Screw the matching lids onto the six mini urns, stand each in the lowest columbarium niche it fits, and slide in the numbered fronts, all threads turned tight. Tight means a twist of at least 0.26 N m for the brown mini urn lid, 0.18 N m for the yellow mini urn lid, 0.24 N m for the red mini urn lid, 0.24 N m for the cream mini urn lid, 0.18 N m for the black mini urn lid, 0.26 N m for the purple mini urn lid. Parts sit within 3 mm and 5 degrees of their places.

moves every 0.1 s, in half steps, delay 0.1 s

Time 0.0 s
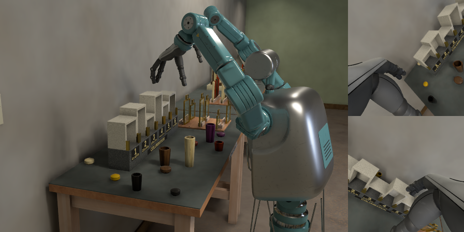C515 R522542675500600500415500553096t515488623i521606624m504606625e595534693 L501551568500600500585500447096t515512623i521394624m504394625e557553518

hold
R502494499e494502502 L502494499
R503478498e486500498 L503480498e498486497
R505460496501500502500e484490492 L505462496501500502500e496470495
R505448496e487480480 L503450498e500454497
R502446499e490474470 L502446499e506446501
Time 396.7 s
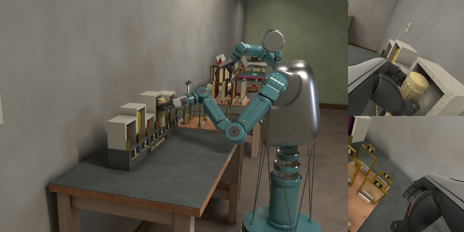C515 R584588837500600500406500534056t514511624i521582626m504582626e662551877 L488606708411534529530499595039t514482625i521428626m504427625e580631675

L500502500
hold
L500500500
hold
Lt501491499i500505499m500503499
Lt501500500i500501500m500501500
Lt500501500i500499500m500499500
Lt500501500i500498500m500498500
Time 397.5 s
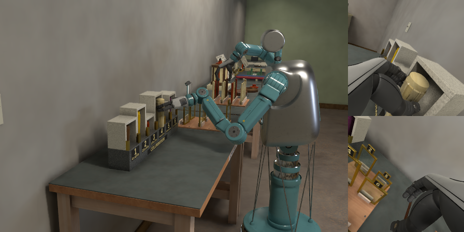C515 R584588837500600500406500534056t514511624i521582626m504582626e662551877 L487606708411534529531499595041t514484625i521427626m504427625e580631676

Lt500501500i500497500m500497500
Lt500502500i500497500m500497500
L506500498t500507500i500492500m500493500
L516500495t501505500
L530502490t501503500
L543504484t501500500i500499500m500498500
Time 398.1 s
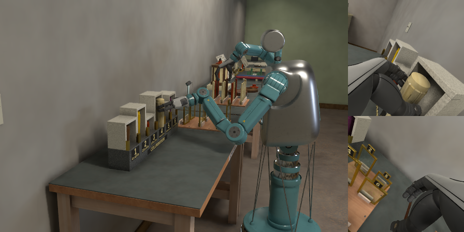C515 R584588837500600500406500534056t514511624i521582626m504582626e662551877 L490606707411534529531499595056t515489625i521418626m504419625e582632674

L541518484
L524540492e532514476
L509550498
L502544499
L500528500
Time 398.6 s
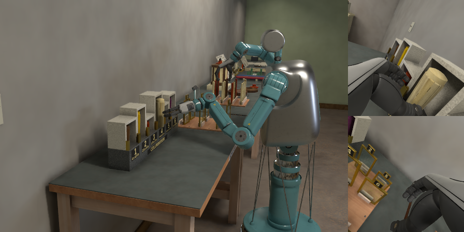C515 R584588837500600500406500534056t514511624i521582626m504582626e662551877 L497613705411534529531500595056t515489625i521418626m504418625e589636670

L500514500
hold
hold
hold
L498508501t500495500i500505500m500506500
L496516501499502498500t500489500i500511500m500511500
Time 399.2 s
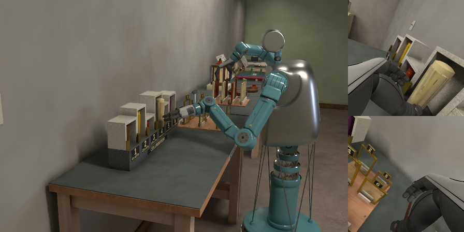C515 R584588837500600500406500534056t514511624i521582626m504582626e662551877 L497617705411534529531500595056t515489625i521418626m504418625e591637670

L494522502t500488500i500512500m500512500
L494524502499500498500t500489500i500513500m500513500
L494526502499500498500t500489500i500512500m500512500
L494526502499500496500t500490500i500507500m500506500
L496524501t500495499i500505499m500504499e502498496
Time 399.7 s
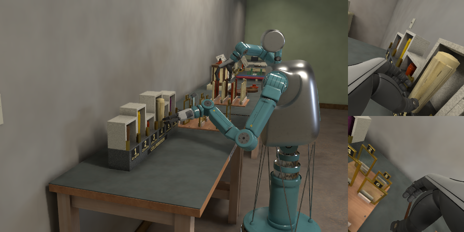C515 R584588837500600500406500534056t514511624i521582626m504582626e662551877 L495623705411536529531500595021t515473625i521436626m504437626e593638670

L494520502t500499499
L494512502t500496498i500504498m500503499
L490504503t500499500i499500500m500501500
L484500505t500499500i500501500
L478500507t500497500i500502500m500501500
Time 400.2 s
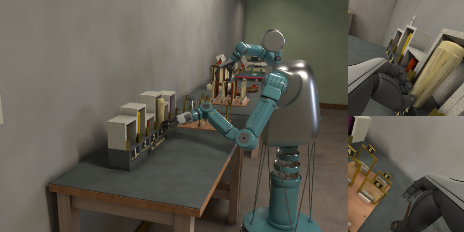C515 R584588837500600500406500534056t514511624i521582626m504582626e662551877 L493627706412537529531500595012t516467623i521441624m504440625e592637670

L474500509t500495499i500504499
L476498508
L482500506t500497499
L488500504m500501500
L492500503
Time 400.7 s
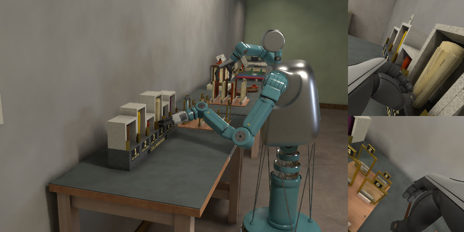C515 R584588837500600500406500534056t514511624i521582626m504582626e662551877 L487627708412537529531500595006t516463623i521443624m504441625e588636674

Lt500501500i500499500m501500500
L500500500t500502501i500498501m500499500
hold
Lt499504501i500496501m500498500
L498500501m500498501
L492500503
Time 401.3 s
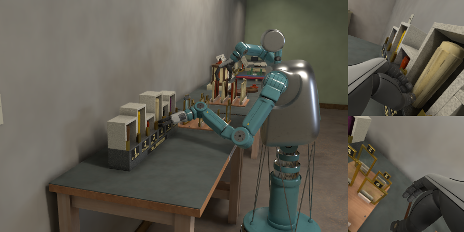C515 R584588837500600500406500534056t514511624i521582626m504582626e662551877 L487627708412537529531500595010t515466624i521440625m504440625e588636674

L488500504
L487500503
L491500502t500500501
hold
hold
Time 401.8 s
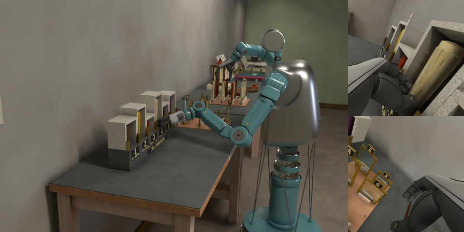C515 R584588837500600500406500534056t514511624i521582626m504582626e662551877 L484627709412537529531500595013t515467624i521439625m504439626e587635675

hold
hold
L497500500
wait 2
L510498497t500502499i500498500m500497499
R500500503 L528496491t500504499i500497500m500495499e513504477
L555492483499502498500t500504500m500496500e528508461
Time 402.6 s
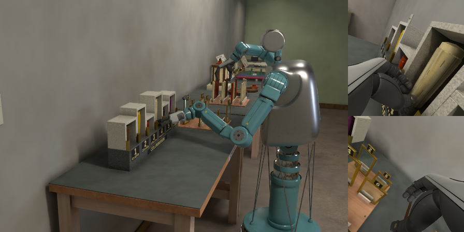C515 R584588837500600500406500534056t514511624i521582626m504582626e662551877 L487626708412537529531500595016t515469624i521437625m504437625e588636674

R502500503 L573488484499506498500e540510457
R504500505 L572486502496514495500e535508460
R503500508 L561488527493524490500e521500469
R502500509 L548490544490530487500m500501500e507494477
R501500512 L542490551490534487500e497492482
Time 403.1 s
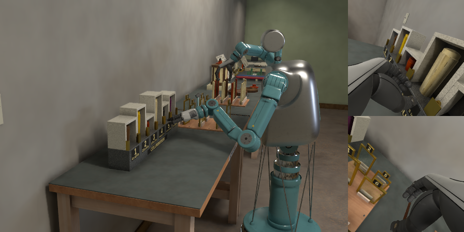C515 R585588839500600500406500534056t514511624i521582626m504582626e664552877 L504623712420544540546502589021t514471625i521436625m504435625e595637665

R503500513 L539490554491534484500e489490489
R504500515 L537488552489534483500e482488493
R504500515 L539484551488534484500e476484498
R505500516 L539484551488534484500e471486502
R503500518 L538484549488532484500e469484509
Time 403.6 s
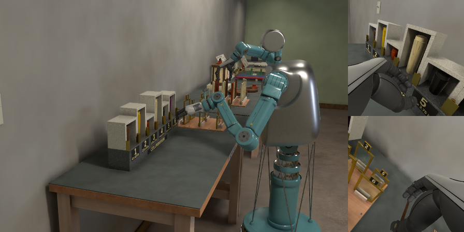C515 R586588843500600500406500534056t514511624i521582626m504582626e666554878 L515620726442559557571501571021t514471625i521436625m504436625e590634663

R505500519 L538484549485532484500
R506500521 L539484548485532484500
R507500522 L539484548485532484500
R506500521 L541484550483534485500
R506500521 L542484551482534486500
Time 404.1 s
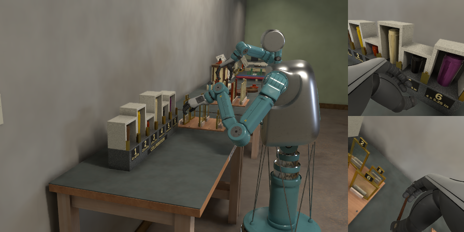C515 R587588847500600500406500534056t514511624i521582626m504582626e669557878 L525617738467572561586498550021t514471625i521436625m504436625e582630668

R505500519 L542486551483532488500
R503500518 L543488553481532489500e462476542
R504500515 L545488552480532490500
R504500515 L546490550478530491500
R505500514 L549492554480530493500e462464542
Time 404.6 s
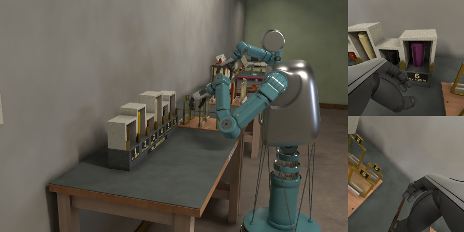C515 R588588852500600500406500534056t514511624i521582626m504582626e673560878 L539614753494585552598495521021t514471625i521436625m504436625e571623682

R504500512 L550492555478532494500e456450534
R502498509 L550496552478532497500e453438531
R500498507 L551498554476530498500e456432534
R502500506 L554504554476528501500e459428542
L558506556475526504500e466428551
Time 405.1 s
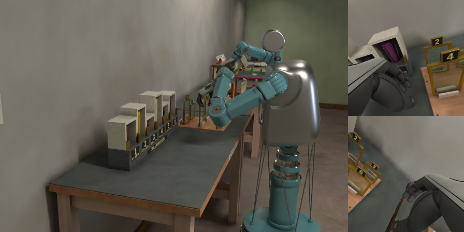C515 R588588855500600500406500534056t514511624i521582626m504582626e674561878 L553614767507595531600494495021t514471625i521436625m504436625e559607691

R502502503 L560512555472526506500e475430562
R500500503 L560514555472524509500e485430572
R500500503 L557518552473522511500e494436575
L554518547476518511500e503444576
L540516535482514509500e508462560
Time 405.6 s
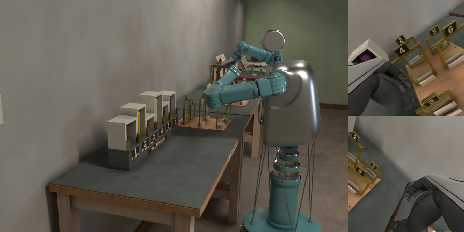C515 R589588856501600500406501534056t514511624i521582626m504582626e674561878 L568618780503600505597499475021t514471625i521436625m504436625e555590710

L525510523489508506500e506476538
L513504510496504501500
hold
hold
hold
L500508500
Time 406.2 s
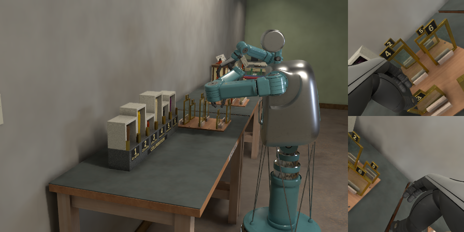C515 R589588855500600500406500534056t514511624i521582626m504582626e674561878 L571620783501600500596499472021t514471625i521436625m504436625e556587715

L500518500501498502500e498494497
L500530500e496488495
L499536498e496486495
L499534498500498500500e498490497
L500524500e499492498
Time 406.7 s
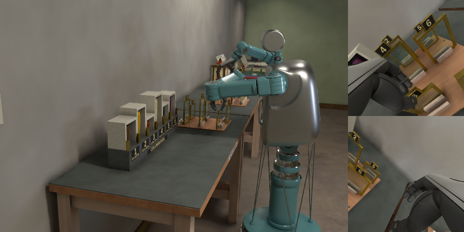C515 R589588855500600500406500534056t514511624i521582626m504582626e674561878 L571626783500600500596500473021t514471625i521436625m504436625e556585714

L500512500
hold
hold
hold
Lt501494500i500505500m500505500e500492503
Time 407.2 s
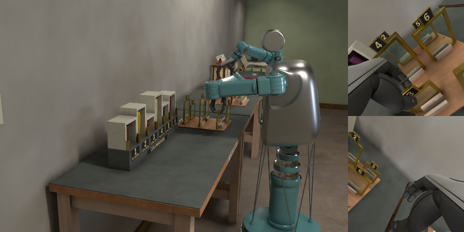C515 R589588855500600500406500534056t514511624i521582626m504582626e674561878 L571628783500600500596500473021t514471625i521436625m504436625e556584714

hold
Lt500494500i500505500m500505500e500488503
Lt500495500i500505500m500505500
L500500500t500495500i500505500m500505500
Lt500495500i500505500m500505500
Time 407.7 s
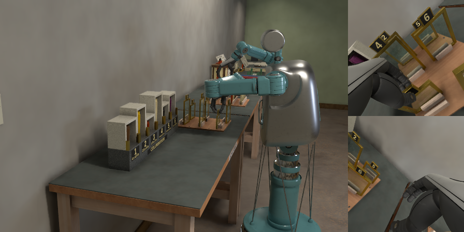C515 R589588855500600500406500534056t514511624i521582626m504582626e674561878 L571628783500600500596500473006t515464625i521443626m504443625e555582714

Lt500498500i500501500m500501500
L500498500t501491497i500505498m500502499
L500488500t502484493i499509495m500504497e500478503
L500472500t502480491i499513494m500506496e497454502
L500454500t502481492e497432500
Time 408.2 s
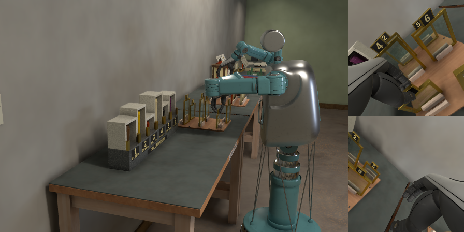C515 R589588855500600500406500534056t514511624i521582626m504582626e674561878 L571626783500600500596500473002t515462624i521444625m504444625e555578715

L495446494m501507497e499422496
L480450477e495420471
L462462456e488436439
L446470436500502500500
L436476423
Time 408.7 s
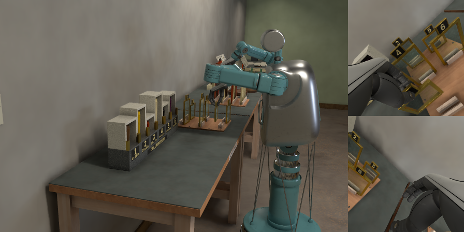C515 R589588856500600500406500534056t514511624i521582626m504582626e674561878 L564615774500600501596501473002t515462624i521445625m504444625e553561703

L430478418
L428480416
L430480415e510494384
L431478417e516504389
L430478418498502501500
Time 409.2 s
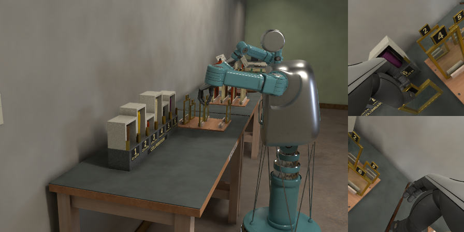C515 R589588855500600500406500534056t514511624i521582626m504582626e675561878 L546609752500600501596501472002t515462624i521445625m504444625e554561673

L430482418
L430480418
L431478417
L431478417
L430480418500502500500
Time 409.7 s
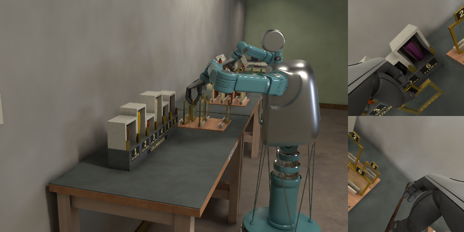C515 R589588855500600500406500534056t514511624i521582626m504582626e674561878 L528604730500600500596501471002t515462624i521445625m504444625e563564650

L430480418e537500446
L431480417
L431478417
L430480418
L430480418
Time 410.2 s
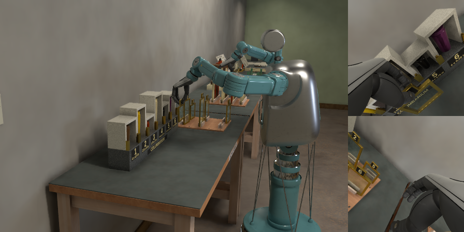C515 R589588855500600500406500534056t514511624i521582626m504582626e675561878 L509598707500600500595500470002t515462624i521445625m504444625e571565639

L430480418498502501500
L430478418
L431480419
L433482423
L438484432e490490513
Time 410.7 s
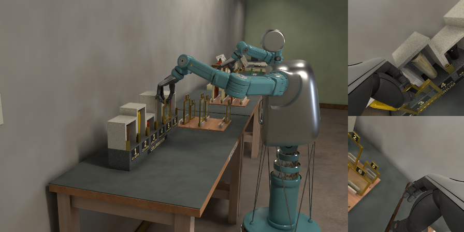C515 R589588855500600500406500534056t514511624i521582626m504582626e675561878 L491593686500600500595500469002t515462624i521445625m504444625e572566638

L450492458e488488517
L463498485
L482502499
L494502502501500502500
hold
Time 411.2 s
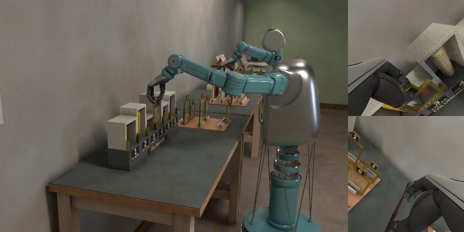C515 R588588856501600500406501534056t514511624i521582626m504582626e675561878 L483593680499600500595501469002t515462624i521445625m504444625e569564642

hold
L497500502501502504500
L491502504500502510500
L484504505501504514500
L480508507504504515500
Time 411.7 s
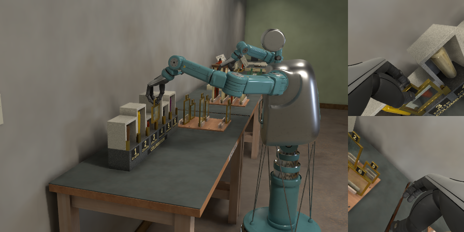C515 R589588855500600500406500534056t514511624i521582626m504582626e675561878 L481593681493600501594507468002t515462624i521445625m504444625e570565641

L482512506503502510500
L486516505
L492522503
L497526502499500498500
L497528500497500492500
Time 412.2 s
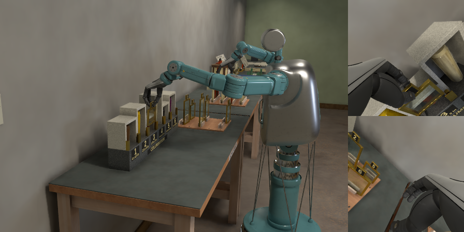C515 R589588855500600500406500534056t514511624i521582626m504582626e675561878 L478598682489599502594511467002t515462624i521444625m504444625e569567641

L496532501495500486500
L494534502495500484500
L494534505495500484500
L496526501
L500518500499500496500
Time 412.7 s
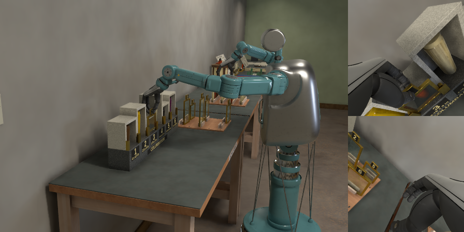C515 R588588856500600500406500534056t514511624i521582626m504582626e675561878 L477606682501600498594498467002t515462624i521445625m504444625e565568647

L502508499
L500502500
hold
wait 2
Lt501491497i500506498m500504498
L500502500500498500500t501500500i500501500m500501500
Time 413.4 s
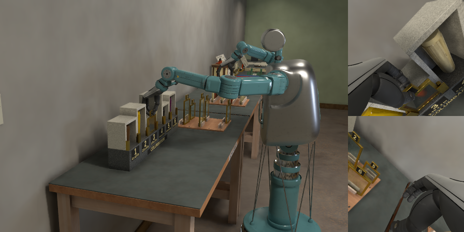C515 R589588855500600500406500534056t514511624i521582626m504582626e675561878 L477607682501600498594498467002t515462624i521444625m504444625e565569647

Lt500501500i500499500m500499500
Lt500501500i500498500m500498500
Lt500501500i500497500m500497500
L500498500t500502500i500497500m500497500
L500486500t500506500i500494500m500493500
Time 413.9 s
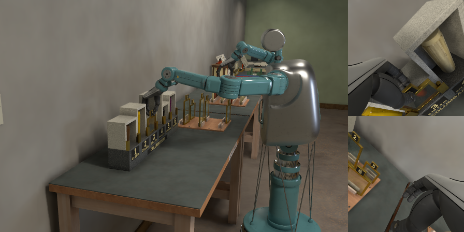C515 R589588855500600500406500534056t514511624i521582626m504582626e675561878 L477608682502600498595498467008t515465624i521441625m504441625e565569647

L500468500500502500500t500506500
L504442505i500496500
L509420511e499464508
L519410525499500498500
L532410541
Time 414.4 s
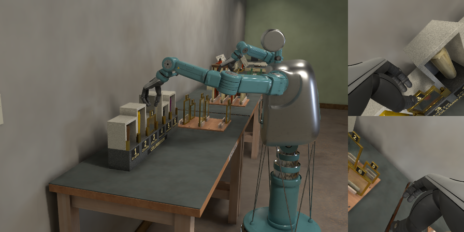C515 R589588855500600500406500534056t514511624i521582626m504582626e674561878 L479592685502600498594498467020t515470624i521436625m504435625e564562649

L539422561
L543440573
L544462587
Re500502500 L545478594500498500500e493480523
L544492597e493484523
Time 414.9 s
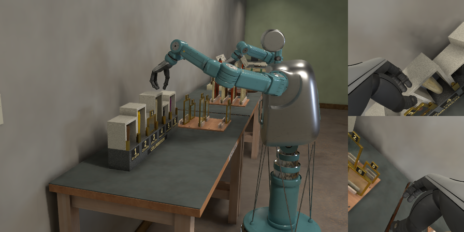C515 R589588855500600500406500534056t514511624i521582626m504582626e674561878 L490577705502600498594498467020t515470624i521436625m504435625e563556653

L547502598e489488529
L547510598e486492534
L547514598501500502500e485494537
L547518595e485494539
L549520594e486494544
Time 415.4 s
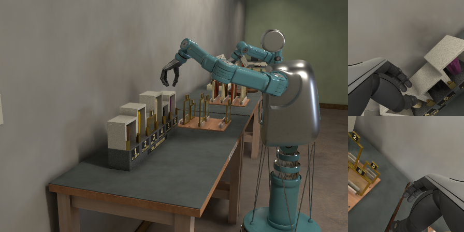C515 R589588855501600500406501534056t514511624i521582626m504582626e674561878 L502580731501600498595499468020t515470624i521436625m504435625e559553663

L551524592e483494551
L552526591501500502500e485494552
L552526591
L554526590
L557528587
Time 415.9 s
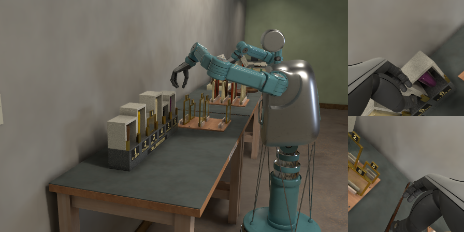C515 R589588855500600500406500534056t514511624i521582626m504582626e674561878 L515586755500600498595500468020t515470624i521436625m504435625e555552677

L560528585
L563526585503500500500e498494570
L566524583
L568522579
L571522576
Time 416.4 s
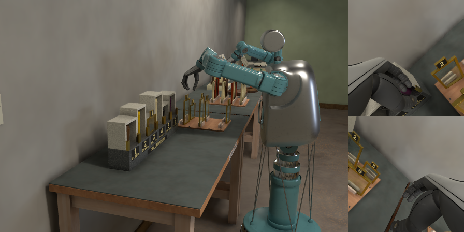C515 R589588855501600500406500534056t514511624i521582626m504582626e674561878 L532593778500600499595500468020t515470624i521436625m504435625e554552696

L570520572
L564518564
L549512548
L530508530e512494536
L515502513
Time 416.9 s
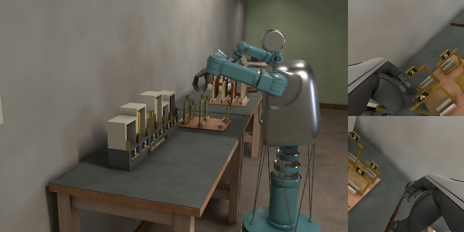C515 R589588856500600500406500534056t514511624i521582626m504582626e674561878 L546597793500600499595500468020t515470624i521436625m504435625e557552712

L505500504
hold
hold
hold
L500508500
L500518500
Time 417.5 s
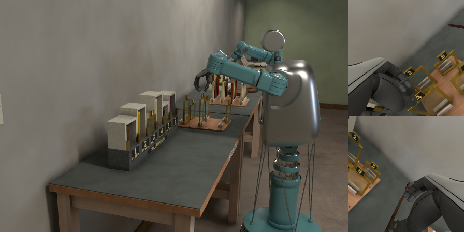C515 R589588855500600500406500534056t514511624i521582626m504582626e675561878 L547597793500600500595500468020t515470624i521436625m504435625e557552712

L499530498500498500500
L499536498
L498532501502500499500
L498522501
L500512500
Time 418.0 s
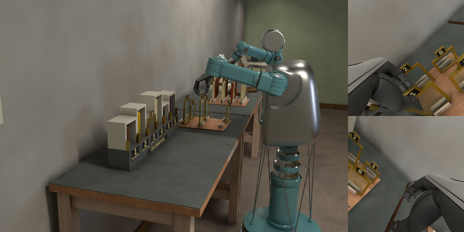C515 R589588855500600500406500534056t514511624i521582626m504582626e675561878 L547604793500600500595500468020t515470624i521436625m504435625e556555713

hold
hold
hold
Lt500495500i500504500m500505500
L500500500500498500500
Lt500495500i500504500m500505500
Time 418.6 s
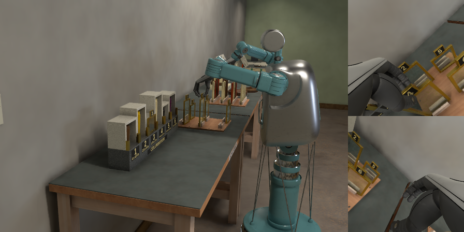C515 R589588855500600500406500534056t514511624i521582626m504582626e675561878 L547606793500600500595500468016t515468624i521438625m504438625e556556712

Lt500496500i500504500m500505500
Lt500496500i500504500m500505500
Lt500496500i500505500m500505500
Lt500499500i500505500m500501500
L500498500t500501500i500503500
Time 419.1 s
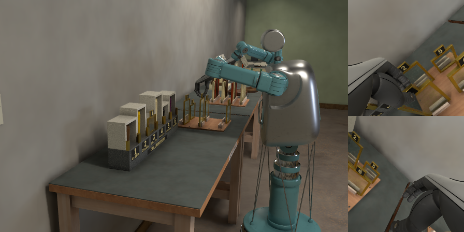C515 R589588855500600500406500534056t514511624i521582626m504582626e675561878 L547606793500600500595500469005t515464625i521444626m504444626e556556713

L500486500t500492497i499503498m500503498
L500470500500502500500t501483494i499507496m500505497
L499452498t502478492i499511495m500507497
L494442492
L481448472t502481493e500470470
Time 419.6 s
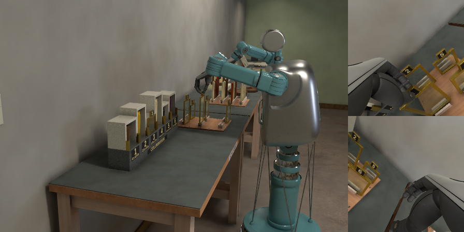C515 R589588856500600500406500534056t514511624i521582626m504582626e675561878 L546597792500600500595500468002t515461624i521444625m504444625e557552712

L467464447t502482493
L452476424
L443482410
L440484405
L440484405e497504404
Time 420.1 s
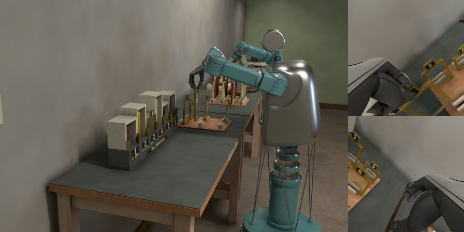C515 R588588855500600500406500534056t514511624i521582626m504582626e675561878 L534591773500600500595500468002t516461624i521444625m504444625e554551691

L440482405e505498411
L440478405
L441474407
L441472407
L442468408498498501500
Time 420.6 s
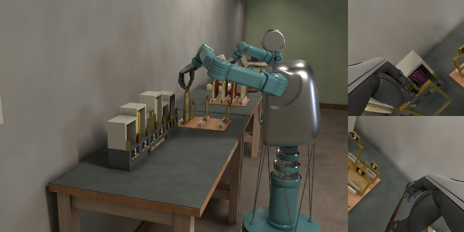C515 R589588855500600500406500534056t514511624i521582626m504582626e675561878 L519585747500600500595500468002t516461624i521444625m504444625e557553669

L442466408
L443460410e521500449
L445458411e523492455
L446456410
L448458409
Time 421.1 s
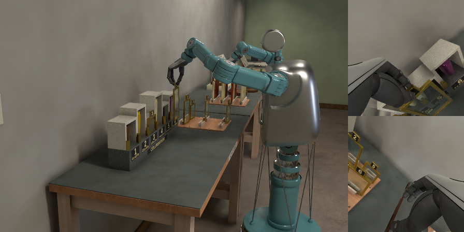C515 R589588855500600500406500534056t514511624i521582626m504582626e675561878 L505577725500600500595500469002t516461624i521444625m504444625e561553658

L450464412
L453474422
L461486452
L468496482
L483502498t501483493m501508496
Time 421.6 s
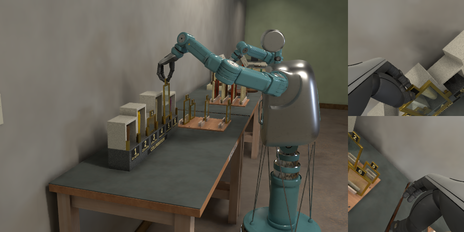C515 R589588855500600500406500534056t514511624i521582626m504582626e674561878 L493570707500600500595500469002t516461624i521444625m504444625e563553654

hold
hold
hold
hold
L495496504502502503500
